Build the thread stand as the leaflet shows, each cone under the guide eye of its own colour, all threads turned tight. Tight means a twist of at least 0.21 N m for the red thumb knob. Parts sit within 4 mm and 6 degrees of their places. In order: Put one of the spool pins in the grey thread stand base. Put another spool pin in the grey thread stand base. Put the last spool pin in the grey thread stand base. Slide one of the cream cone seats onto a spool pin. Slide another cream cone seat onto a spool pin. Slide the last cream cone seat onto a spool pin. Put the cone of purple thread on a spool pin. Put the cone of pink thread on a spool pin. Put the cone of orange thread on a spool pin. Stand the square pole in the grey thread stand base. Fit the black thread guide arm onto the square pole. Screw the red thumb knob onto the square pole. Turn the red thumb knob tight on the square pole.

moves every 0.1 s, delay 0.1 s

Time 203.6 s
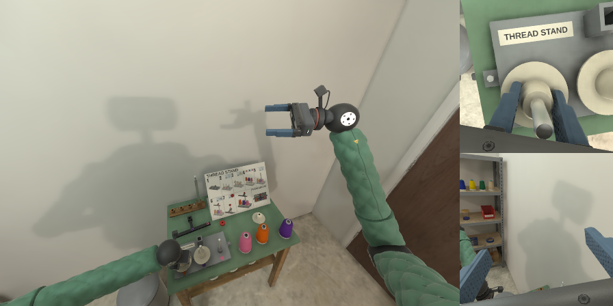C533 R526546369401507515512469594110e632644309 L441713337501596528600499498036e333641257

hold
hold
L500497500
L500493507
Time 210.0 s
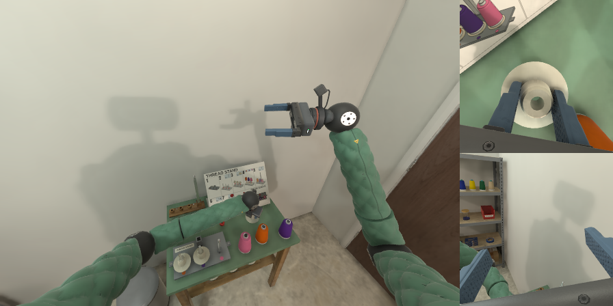C533 R525546367401507514512469594110e631644308 L530706392516595528586501449036e408654319

L460472471499499500500
L460473469
L460476467500499500500
L461479464500499500500
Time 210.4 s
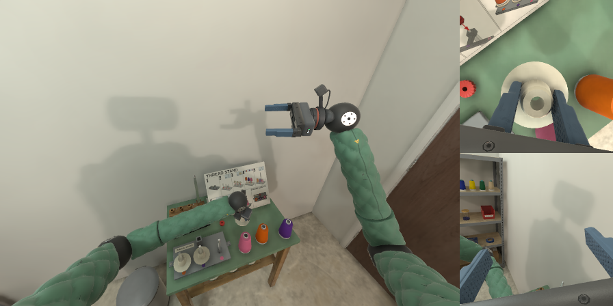C533 R526546368401507515512469594110e631644308 L513694381516595528586500450036e390653313

L460482461
L463484460499499500500
L463486460500498500500
L465488460
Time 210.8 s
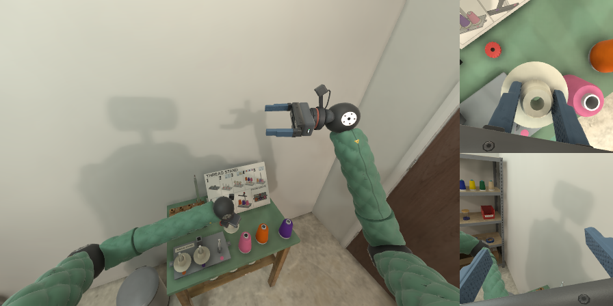C533 R526546368401507514512469594110e632644308 L498687366516595528587500451036e373651304

L471492466
L479498476
L488508486499499501500
L495514494
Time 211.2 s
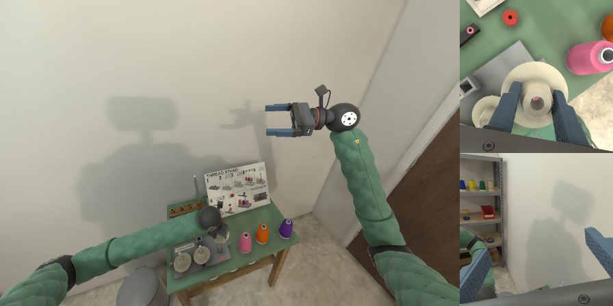C533 R526546368401507515512469594110e632644308 L486684353515595528588500452036e361649295

L498511498
hold
hold
hold
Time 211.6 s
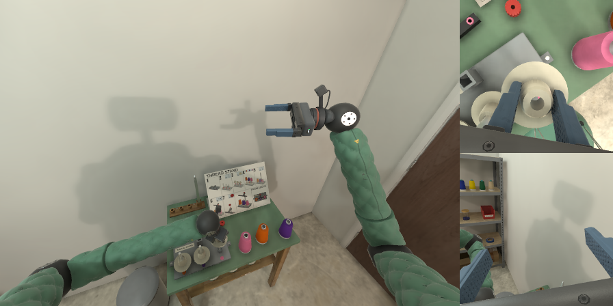C533 R526546368401507514512469594110e632644308 L485688351514595528588501453036e360649293

L500504499
L500510499500500499500
L499515499
L499517500
